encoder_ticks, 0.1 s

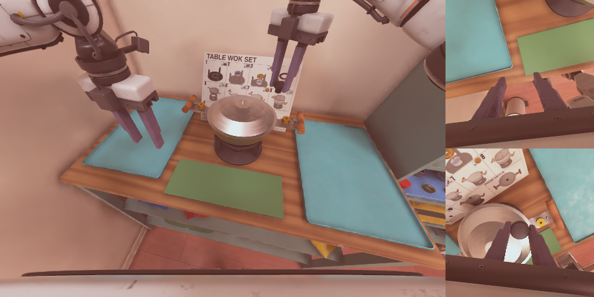R joints 106 17 -84 49 -85 108 -95, 588 -175 272, 0 -1 -100, -79 -62 1, 36. L joints 109 47 -93 109 -74 96 -134, 418 199 207, 0 0 -100, -29 -96 0, 58. Torso joints 380. Base. Head 0 50. Camera 147 0 494, 64 0 -77, 0 -100 0
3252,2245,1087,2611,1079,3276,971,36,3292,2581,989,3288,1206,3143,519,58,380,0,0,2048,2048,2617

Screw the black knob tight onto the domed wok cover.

3257,2138,1090,2521,1083,3270,1036,0,3291,2582,989,3288,1206,3142,518,58,380,0,0,2048,2048,2617
